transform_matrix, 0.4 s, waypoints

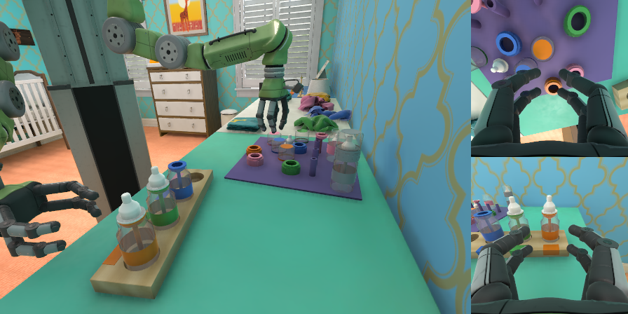R 551 20 96, 51 85 -14, 86 -52 0, 61, tips 18 -38 147, 18 38 147, -18 38 147, -18 -38 147. L 320 532 116, 0 0 -100, 47 -89 0, 28, tips 18 22 147, 18 -22 146, -18 -22 146, -18 22 147. Base. Camera 925 160 322, -85 33 -40, 38 92 -5
right matrix: 0.075 0.857 0.510 0.551 0.122 -0.516 0.848 0.020 0.990 -0.002 -0.143 0.096; gripper: 0.061; thumb: 0.018 -0.038 0.147; index: 0.018 0.038 0.147; middle: -0.018 0.038 0.147; ring: -0.018 -0.038 0.147
left matrix: 0.885 0.465 0.001 0.320 0.465 -0.885 -0.005 0.532 -0.001 0.004 -1.000 0.116; gripper: 0.028; thumb: 0.018 0.022 0.147; index: 0.018 -0.022 0.146; middle: -0.018 -0.022 0.146; ring: -0.018 0.022 0.147
base: 0.000 0.000 0.000

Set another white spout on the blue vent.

right matrix: 0.075 0.857 0.511 0.551 0.121 -0.516 0.848 0.020 0.990 -0.002 -0.142 0.096; index: 0.018 0.039 0.147; middle: -0.018 0.039 0.147; ring: -0.018 -0.039 0.147
left matrix: 0.586 0.810 -0.008 0.277 0.810 -0.586 0.003 0.608 -0.002 -0.008 -1.000 0.099; gripper: 0.027; thumb: 0.018 0.021 0.147; index: 0.018 -0.021 0.146
